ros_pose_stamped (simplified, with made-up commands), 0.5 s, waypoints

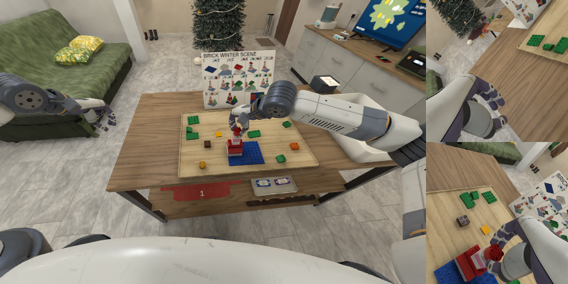R 521 -57 954, 0 0 -100, 77 63 0, 24, tips 15 28 125, 24 67 125, 6 68 125, -10 43 56, -22 42 51. L 469 429 991, 0 0 -100, -99 17 0, 16, tips 15 -31 124, 24 -62 126, 6 -62 125, -10 -40 66, -22 -39 60. Base. Head 5 51. Camera 125 6 1364, 62 6 -78, 9 -100 0
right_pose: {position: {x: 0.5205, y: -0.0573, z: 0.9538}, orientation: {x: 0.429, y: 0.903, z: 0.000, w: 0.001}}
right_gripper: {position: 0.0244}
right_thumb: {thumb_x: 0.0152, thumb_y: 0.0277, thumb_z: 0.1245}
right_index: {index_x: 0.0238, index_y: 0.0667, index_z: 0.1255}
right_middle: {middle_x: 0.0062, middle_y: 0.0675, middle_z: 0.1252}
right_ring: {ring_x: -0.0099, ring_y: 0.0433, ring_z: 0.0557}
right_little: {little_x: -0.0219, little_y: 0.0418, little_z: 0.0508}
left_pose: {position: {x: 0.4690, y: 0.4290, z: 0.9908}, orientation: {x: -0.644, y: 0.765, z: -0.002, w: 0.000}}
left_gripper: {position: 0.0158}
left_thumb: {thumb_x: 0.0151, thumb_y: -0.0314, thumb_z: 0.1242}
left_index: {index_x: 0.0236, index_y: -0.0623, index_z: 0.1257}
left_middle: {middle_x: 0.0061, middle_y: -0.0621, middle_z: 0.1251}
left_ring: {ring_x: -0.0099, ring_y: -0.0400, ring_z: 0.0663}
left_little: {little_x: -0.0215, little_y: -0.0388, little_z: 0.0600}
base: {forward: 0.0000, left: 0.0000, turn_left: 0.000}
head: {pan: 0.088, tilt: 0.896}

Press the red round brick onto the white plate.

right_pose: {position: {x: 0.5194, y: -0.0565, z: 0.9446}, orientation: {x: 0.425, y: 0.905, z: -0.001, w: 0.001}}
right_gripper: {position: 0.0094}
right_thumb: {thumb_x: 0.0170, thumb_y: 0.0453, thumb_z: 0.1198}
right_index: {index_x: 0.0229, index_y: 0.0579, index_z: 0.1227}
right_middle: {middle_x: 0.0060, middle_y: 0.0587, middle_z: 0.1222}
right_ring: {ring_x: -0.0100, ring_y: 0.0427, ring_z: 0.0559}
right_little: {little_x: -0.0215, little_y: 0.0418, little_z: 0.0508}
left_pose: {position: {x: 0.4689, y: 0.4294, z: 0.9906}, orientation: {x: -0.644, y: 0.765, z: -0.002, w: 0.000}}
left_thumb: {thumb_x: 0.0154, thumb_y: -0.0317, thumb_z: 0.1245}
left_index: {index_x: 0.0236, index_y: -0.0622, index_z: 0.1257}
left_middle: {middle_x: 0.0061, middle_y: -0.0629, middle_z: 0.1257}
left_ring: {ring_x: -0.0099, ring_y: -0.0400, ring_z: 0.0664}
left_little: {little_x: -0.0214, little_y: -0.0394, little_z: 0.0597}
base: {forward: -0.0001, left: 0.0000, turn_left: 0.000}
